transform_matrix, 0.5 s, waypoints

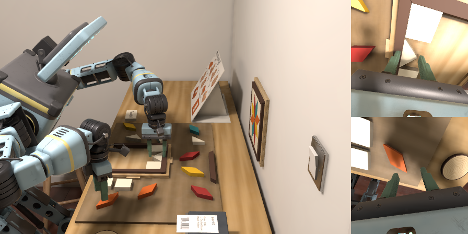R 369 -343 899, 1 0 -100, 47 -88 0, 52. L 535 -26 864, -1 0 -100, -100 4 1, 44. Base. Camera 594 -1408 1600, 1 92 -39, 100 -1 -1
right matrix: 0.880 0.475 0.005 0.369 0.475 -0.880 0.002 -0.343 0.006 0.001 -1.000 0.899; gripper: 0.052
left matrix: -0.044 -0.999 -0.008 0.535 -0.999 0.044 0.003 -0.026 -0.003 0.009 -1.000 0.864; gripper: 0.044
base: 0.000 0.000 0.000

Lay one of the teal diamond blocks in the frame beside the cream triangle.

left matrix: -0.043 -0.999 -0.009 0.549 -0.999 0.043 0.003 -0.003 -0.002 0.009 -1.000 0.882; gripper: 0.052
